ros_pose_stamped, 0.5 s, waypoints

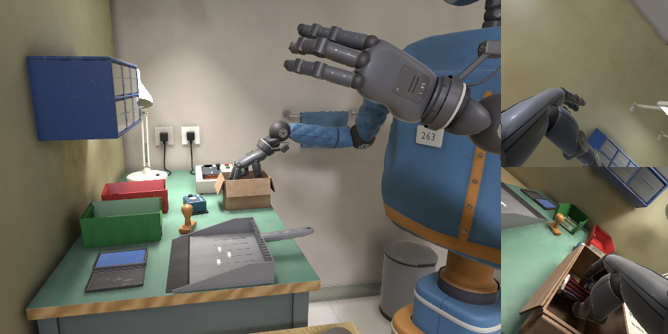R 316 -570 57, 8 -3 -100, 95 -29 9, 30, tips 17 22 124, 25 68 125, 6 70 125, -14 43 56. L 495 33 425, 18 -98 11, -90 -21 -38, 96, tips 17 13 122, 29 -106 124, 6 -107 125, -18 -107 121. Camera 823 418 394, -46 -86 -23, -88 47 0
right_pose: {position: {x: 0.3160, y: -0.5697, z: 0.0566}, orientation: {x: 0.803, y: 0.595, z: 0.026, w: 0.036}}
right_gripper: {position: 0.0302}
right_thumb: {thumb_x: 0.0175, thumb_y: 0.0224, thumb_z: 0.1236}
right_index: {index_x: 0.0255, index_y: 0.0684, index_z: 0.1248}
right_middle: {middle_x: 0.0056, middle_y: 0.0698, middle_z: 0.1247}
right_ring: {ring_x: -0.0136, ring_y: 0.0431, ring_z: 0.0562}
left_pose: {position: {x: 0.4946, y: 0.0333, z: 0.4249}, orientation: {x: 0.417, y: -0.519, z: 0.655, w: 0.356}}
left_gripper: {position: 0.0960}
left_thumb: {thumb_x: 0.0168, thumb_y: 0.0126, thumb_z: 0.1220}
left_index: {index_x: 0.0291, index_y: -0.1059, index_z: 0.1235}
left_middle: {middle_x: 0.0056, middle_y: -0.1069, middle_z: 0.1246}
left_ring: {ring_x: -0.0180, ring_y: -0.1070, ring_z: 0.1210}

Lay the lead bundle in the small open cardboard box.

right_pose: {position: {x: 0.3151, y: -0.5696, z: 0.0311}, orientation: {x: 0.802, y: 0.596, z: 0.023, w: 0.034}}
right_gripper: {position: 0.0160}
right_thumb: {thumb_x: 0.0190, thumb_y: 0.0419, thumb_z: 0.1186}
right_index: {index_x: 0.0245, index_y: 0.0588, index_z: 0.1226}
right_middle: {middle_x: 0.0056, middle_y: 0.0595, middle_z: 0.1215}
right_ring: {ring_x: -0.0134, ring_y: 0.0432, ring_z: 0.0562}
left_pose: {position: {x: 0.4951, y: 0.0337, z: 0.4248}, orientation: {x: 0.417, y: -0.519, z: 0.656, w: 0.357}}
